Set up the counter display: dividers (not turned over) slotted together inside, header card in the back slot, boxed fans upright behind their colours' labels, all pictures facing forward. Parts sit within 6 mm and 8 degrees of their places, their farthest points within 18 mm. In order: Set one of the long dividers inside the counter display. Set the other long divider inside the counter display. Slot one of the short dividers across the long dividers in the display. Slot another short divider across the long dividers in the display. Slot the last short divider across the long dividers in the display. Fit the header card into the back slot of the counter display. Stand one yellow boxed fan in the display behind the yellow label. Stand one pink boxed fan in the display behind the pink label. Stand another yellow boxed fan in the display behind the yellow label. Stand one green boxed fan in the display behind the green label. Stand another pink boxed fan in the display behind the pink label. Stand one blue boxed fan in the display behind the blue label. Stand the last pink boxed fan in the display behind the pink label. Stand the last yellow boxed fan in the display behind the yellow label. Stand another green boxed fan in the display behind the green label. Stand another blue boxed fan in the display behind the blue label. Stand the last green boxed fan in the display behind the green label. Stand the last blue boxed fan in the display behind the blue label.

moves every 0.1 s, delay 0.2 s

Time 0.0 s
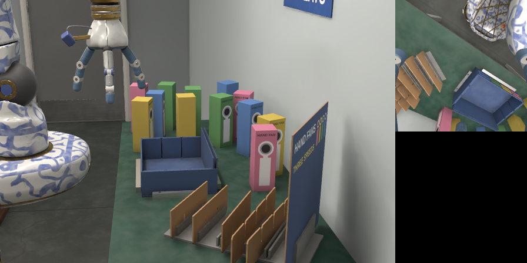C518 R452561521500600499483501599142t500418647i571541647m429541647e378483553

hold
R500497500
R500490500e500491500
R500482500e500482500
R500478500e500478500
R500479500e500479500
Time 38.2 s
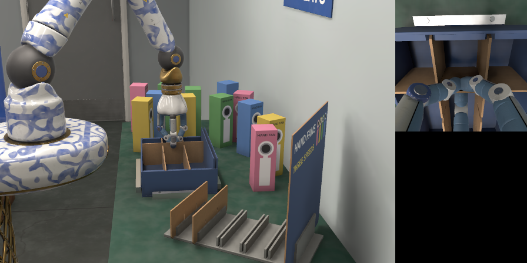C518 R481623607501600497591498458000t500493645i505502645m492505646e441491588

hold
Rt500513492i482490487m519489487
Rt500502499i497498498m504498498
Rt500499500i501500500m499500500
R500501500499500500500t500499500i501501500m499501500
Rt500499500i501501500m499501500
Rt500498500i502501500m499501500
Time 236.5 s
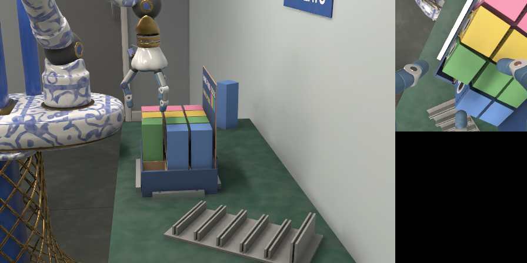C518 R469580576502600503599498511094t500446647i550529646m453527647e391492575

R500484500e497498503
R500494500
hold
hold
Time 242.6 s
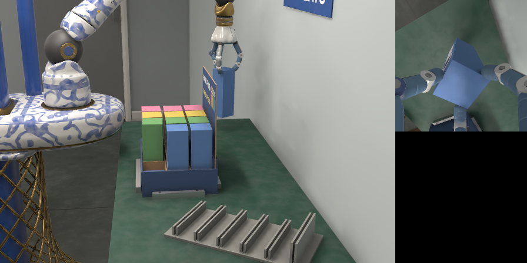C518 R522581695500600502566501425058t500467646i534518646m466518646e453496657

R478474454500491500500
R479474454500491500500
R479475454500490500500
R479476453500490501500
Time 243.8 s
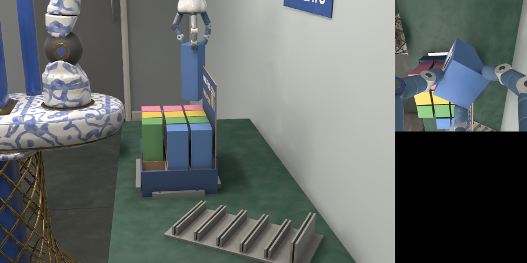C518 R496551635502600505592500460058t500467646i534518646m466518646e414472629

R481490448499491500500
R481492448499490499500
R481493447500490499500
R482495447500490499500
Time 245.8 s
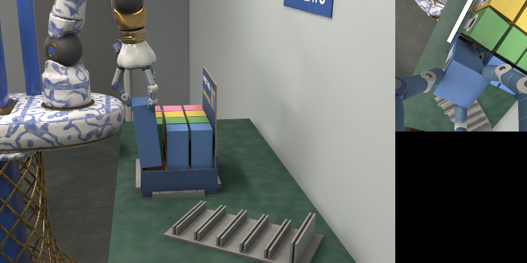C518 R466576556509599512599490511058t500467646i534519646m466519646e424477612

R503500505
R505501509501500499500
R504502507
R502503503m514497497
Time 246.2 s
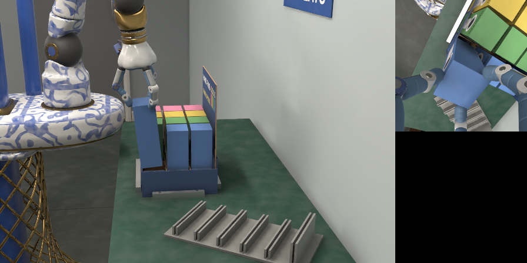C518 R467577557509599512599490511058t500467646i534519646m466519646e424476612

R501504501
R500503500
R497502499
R495501498
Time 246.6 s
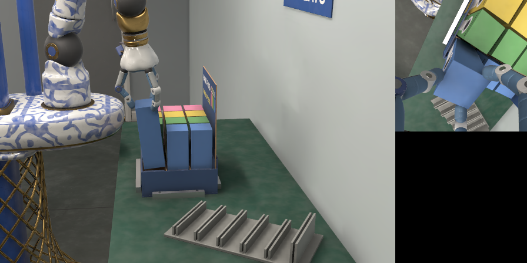C518 R468578559510599513599489511058t500467646i534519646m466519646e424476612

R496500497t500503500
R499501498
R504505501498500502500t500503499
R507510505497500504500
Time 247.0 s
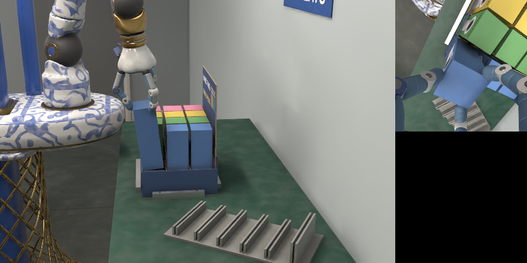C518 R466579558510599513599489511058t500467646i534519646m466519646e424477612

R510518508496500505500
R512524509496500506500
R509526507497500505500
R504526504498500502500
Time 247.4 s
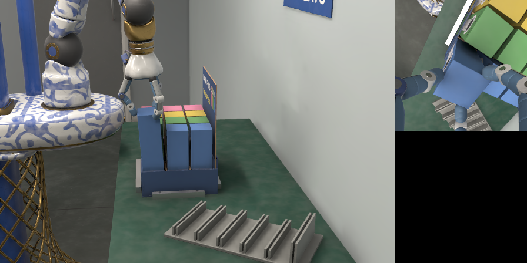C518 R469585560504600508599495511058t500467646i534519646m466519646e428478612

R501519501
R500511500m515497497
R500505500
hold
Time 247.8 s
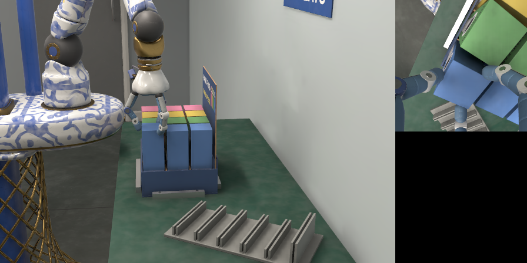C518 R471595561500600506599499511058t500467646i534519646m466519646e435481611

hold
R500500499t500502500i489497498m511497498
R501500498t500501500i496499500m504499500
R501499498t500499500i501500500m499500500
R500498498i501501500m499501500
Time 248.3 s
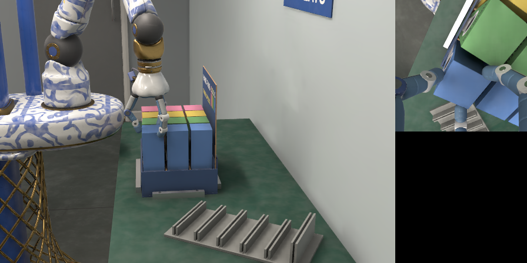C518 R471596561501600506599499511058t500467646i534519646m465519647e435481610

Rt500498500i501501500m499501500
Rt500497500i501501500m498501500
Rt500492500i504503500m496503500
Rt500491500i505504499
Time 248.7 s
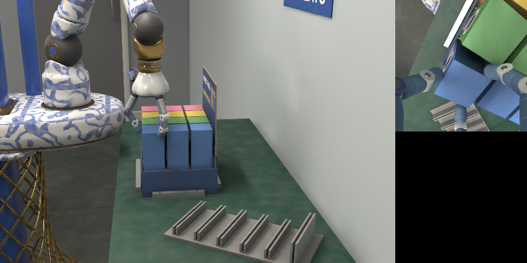C518 R471596561501600506599499511063t500465646i536520647m463520647e436481610

R500499500t500496501i502502500m500501500
R500492500t500494501i506504500m497502500
R500483500t500490500i511506500m492505500
R499473500t500485500i513507500m487507500
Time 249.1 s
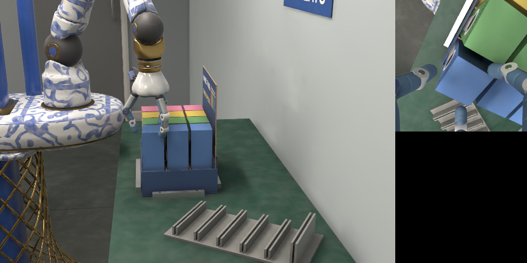C518 R471595561501600506599499511073t500457647i540523646m461523647e436481610

R498465500t500483500i513507500m485508500
R492460499i507504500m491505500
R486459499500500501500
R481462498
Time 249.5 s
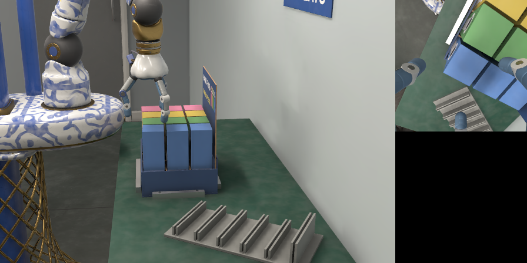C518 R471582560501600505599498511107t500440647i554531647m447530647e430478613

R478467497
R480474498
R484482499
R492490499
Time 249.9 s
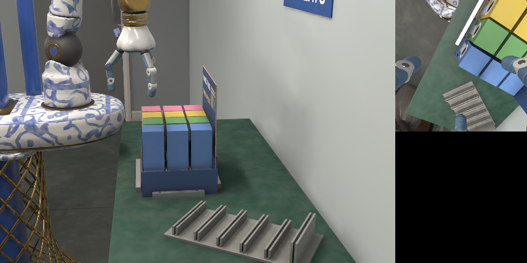C518 R462566559500600505599499511111t500436647i555532647m445531647e418474617

hold
R500500500
R500500500
hold
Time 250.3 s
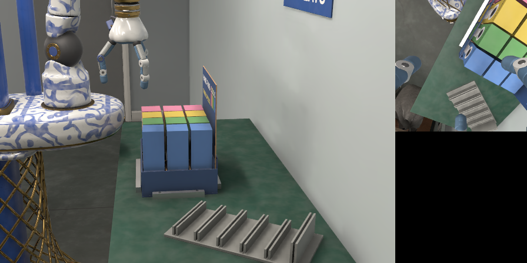C518 R459563559500600505599499511111t500436647i555532647m445531647e414473618

hold
hold
hold
hold
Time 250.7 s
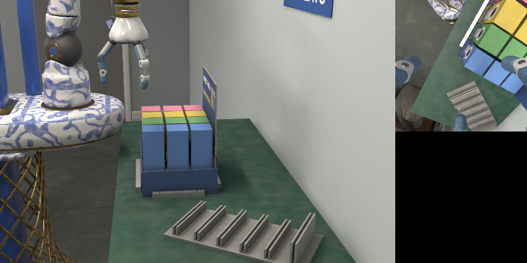C518 R459563559500600505599500511111t500436647i555532647m445531647e414473618

hold
hold
hold
hold
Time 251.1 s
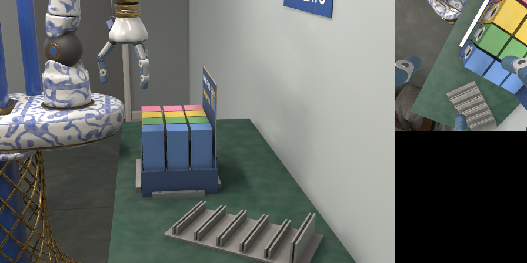C518 R459563559500600505599500511111t500436647i555532647m445531647e414473618

done
